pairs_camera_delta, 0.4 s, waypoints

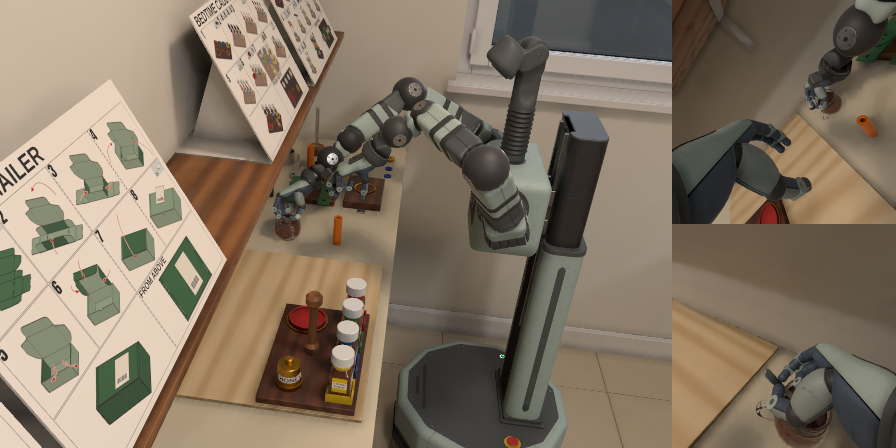R -128 -6 1795, -10 99 -11, -100 -10 3, 0, tips 14 29 90, 16 46 92, 6 37 55, -8 34 50. L 30 -69 1638, -6 86 50, 99 12 -9, 46, tips 13 -10 104, 20 -69 106, 5 -69 105, -9 -34 55. Base. Camera 977, 6 -86 -51

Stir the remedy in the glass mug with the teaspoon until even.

R: position x=-2 y=-10 z=-4 rotation rx=-2.6 ry=+2.3 rz=+2.4 grip=-1 thumb thumb_x=+1 thumb_y=+2 thumb_z=-2 index index_x=+0 index_y=-3 index_z=-2 middle middle_x=+0 middle_y=+0 middle_z=-1 ring ring_x=+0 ring_y=+0 ring_z=+0 | L: position x=+0 y=+0 z=+0 grip=+1 thumb thumb_x=+0 thumb_y=+0 thumb_z=+0 index index_x=+0 index_y=+0 index_z=+0 middle middle_x=+0 middle_y=+0 middle_z=+0 ring ring_x=+0 ring_y=+0 ring_z=+0 | base forward=+0 left=-1 turn_left=+0.0
